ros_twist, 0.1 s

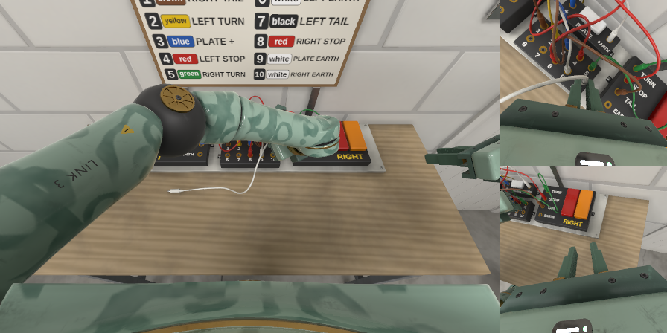R 388 -403 211, 56 24 -79, 42 -91 1, 26. L 504 -80 86, 49 28 -83, 50 -87 0, 10. Base. Head 0 57. Camera 107 0 605, 54 0 -84, 0 -100 0

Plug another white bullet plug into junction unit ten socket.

right_twist: {linear: {x: 0.000, y: 0.000, z: 0.000}, angular: {x: 0.00, y: 0.00, z: 0.00}}
right_gripper: {position: 0.026}
left_twist: {linear: {x: 0.000, y: 0.000, z: 0.000}, angular: {x: 0.00, y: 0.00, z: 0.00}}
left_gripper: {position: 0.000}
cmd_vel: {linear: {x: 0.000, y: 0.000}, angular: {z: 0.00}}
head: {pan: 0.00, tilt: 0.00}
